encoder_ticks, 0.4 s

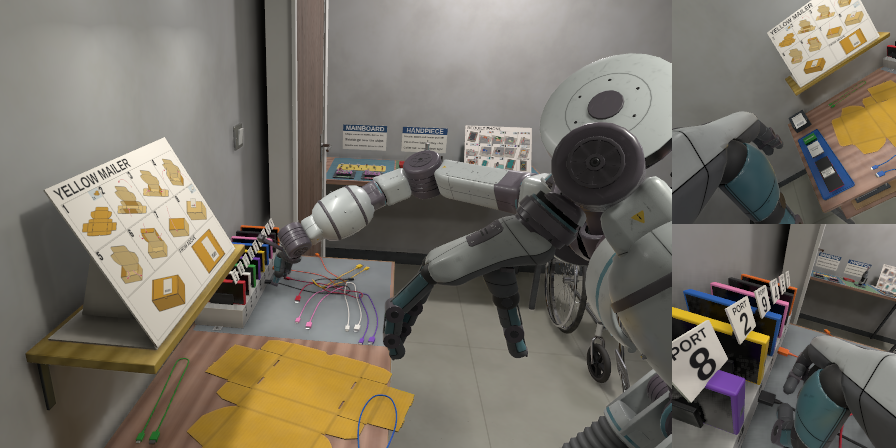R joints 118 49 -117 72 -124 72 -41, 877 -566 29, 32 -2 -95, -9 -100 -1, 6, tips 24 39 133, 26 77 135, 9 54 93. L joints 25 82 51 130 92 -101 35, 458 449 479, 0 0 -100, -100 0 0, 119, tips 21 14 152, 30 -130 154, 6 -130 154. Torso joints 421. Base. Camera 566 998 825, 7 -94 -35, -100 -8 2
3393,2610,715,2872,636,2868,1585,6,24,39,133,26,77,135,9,54,93,2330,2987,2629,3531,3095,894,2450,119,21,14,152,30,-130,154,6,-130,154,421,0,0,2048

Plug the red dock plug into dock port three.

3426,2678,699,2944,591,2749,1432,6,24,39,133,27,78,135,9,54,93,2330,2987,2630,3531,3095,894,2450,119,21,14,152,30,-130,154,6,-130,154,420,0,0,2048
